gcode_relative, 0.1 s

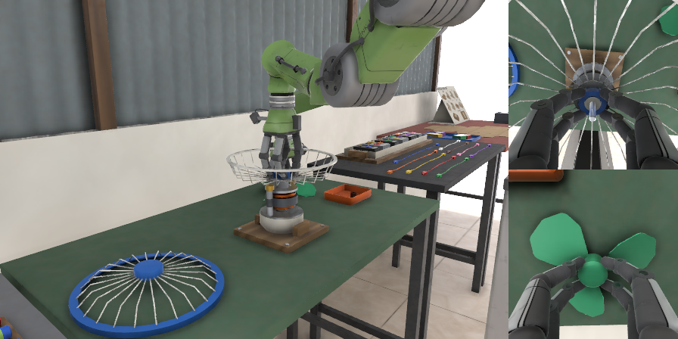R 602 -255 796, 0 0 -100, 2 100 0, 21, tips 19 -19 146, 18 18 146, -18 18 146, -18 -19 146. L 410 7 921, 0 0 -100, 5 -100 1, 19, tips 19 16 145, 18 -19 146, -18 -18 145, -18 18 146. Base. Camera -145 733 1143, 65 -73 -23, -75 -66 -1

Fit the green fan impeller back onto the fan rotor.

T1 G91 G1 X0.0 Y0.0 Z0.0 A0.0 B0.0 C0.0 S6.0
T1 M100 (index) 0.0 -1.0 0.0
T1 M100 (middle) 0.0 -1.1 0.0
T1 M100 (ring) 0.0 1.0 -1.0
T2 G91 G1 X0.0 Y0.0 Z0.0 A0.4 B0.0 C-5.0 S4.8
